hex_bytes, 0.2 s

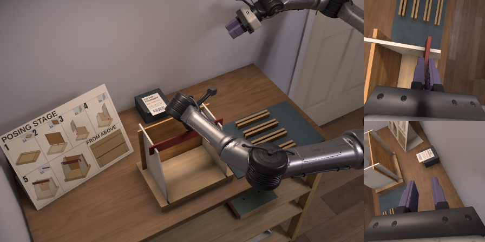R 183 912 1319, -80 57 -19, -23 0 97, 28. L 83 1035 950, 54 79 29, 47 0 -88, 5. Base. Camera 1293, 0 73 68, 100 1 0

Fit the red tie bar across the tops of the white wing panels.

800800800800800800B3E7CA7FF844800800800FFF800800800
